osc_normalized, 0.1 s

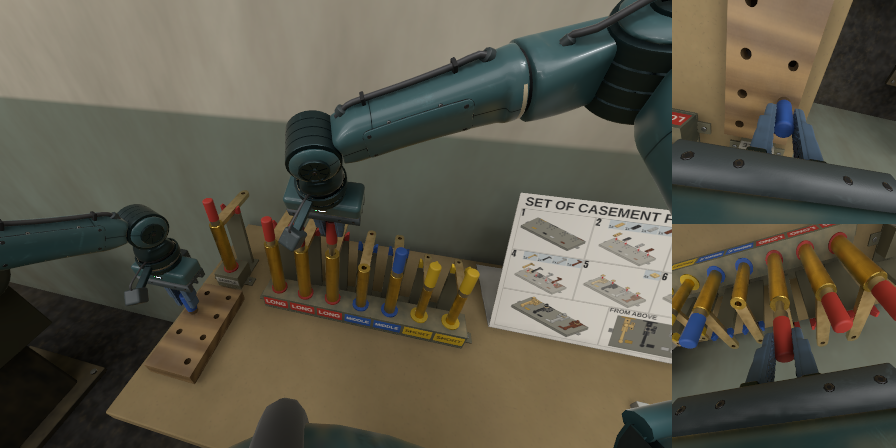R 486 -67 256, 38 -15 -91, 38 92 1, 20. L 512 243 75, 2 -1 -100, 38 93 0, 20. Base. Camera 113 -14 577, 76 -12 -64, -16 -99 0

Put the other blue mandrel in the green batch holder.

[-0.007, -0.004, -0.003, 0.000, 0.000, 0.000, 1.00, 0.000, 0.000, 0.000, 0.000, 0.000, 0.000, 1.00, 0.000, 0.000, 0.000]
